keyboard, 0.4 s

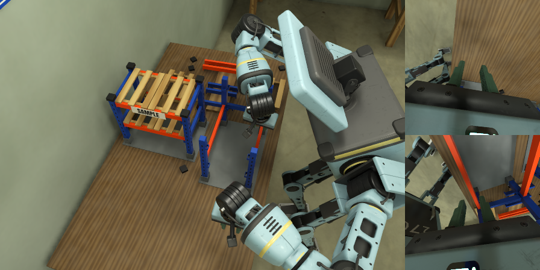R 173 960 708, 10 95 31, -92 -3 40, 30. L 48 966 328, 0 100 0, -95 0 30, 35. Base. Camera 1198, -4 82 57, 100 4 0

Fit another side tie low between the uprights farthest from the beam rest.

R> a28 r54 w85 k3 e18 j4
